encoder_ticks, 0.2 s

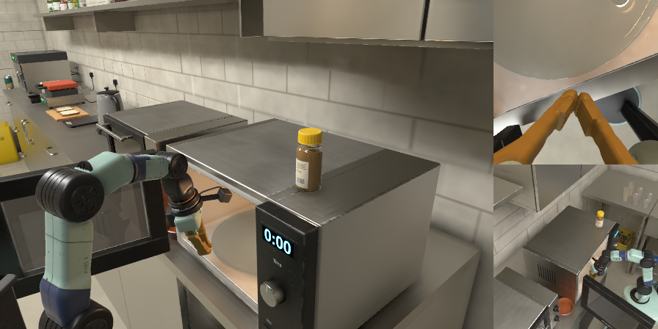R joints 26 3 103 -5 59 -121, 321 -146 992, 19 -18 -96, -98 -14 -17, 0. Torso joints 658. Camera -350 -340 1468, 92 12 -37, 12 -99 -3
2344,2078,3223,1989,2724,671,0,658

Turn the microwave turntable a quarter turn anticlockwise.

2318,2088,3235,1962,2661,624,0,658
